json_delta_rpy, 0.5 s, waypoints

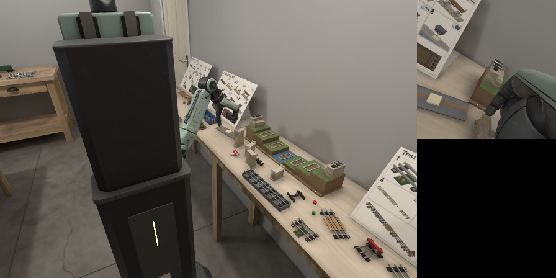R 310 -520 148, 9 0 -100, -6 -100 0, 40, tips 19 15 149, 19 97 150, 8 52 89, -13 48 80. Base. Camera -677 52 692, 79 -37 -50, -43 -90 -1

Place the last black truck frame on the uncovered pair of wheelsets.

{"arm": {"position": {"x": -193.3, "y": -19.8, "z": -1.9}, "rotation": {"roll": 1.0, "pitch": 14.4, "yaw": -1.8}, "thumb": {"thumb_x": 0.1, "thumb_y": 0.0, "thumb_z": -0.8}, "index": {"index_x": 0.0, "index_y": 0.2, "index_z": 0.0}, "middle": {"middle_x": 0.0, "middle_y": -0.1, "middle_z": -0.4}, "ring": {"ring_x": 0.0, "ring_y": -0.1, "ring_z": -0.1}}, "base": {"forward": 0.1, "left": 0.0, "turn_left": 0.0}}
